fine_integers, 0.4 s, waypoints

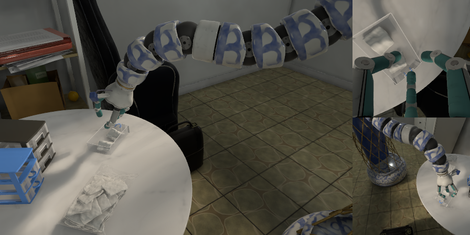R 864 -198 75, 50 -5 -86, 34 -91 25, 40, tips 0 -28 147, 24 14 147, -24 14 146. Camera 514 451 529, 16 -83 -54, -98 -19 0
86364,-19823,7487,28255,5988,7437,3988,0,-2820,14653,2393,1390,14663,-2416,1403,14644

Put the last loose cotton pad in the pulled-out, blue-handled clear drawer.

86275,-19831,8776,28186,5979,7534,6694,0,-4565,14658,3965,2254,14634,-3983,2281,14617
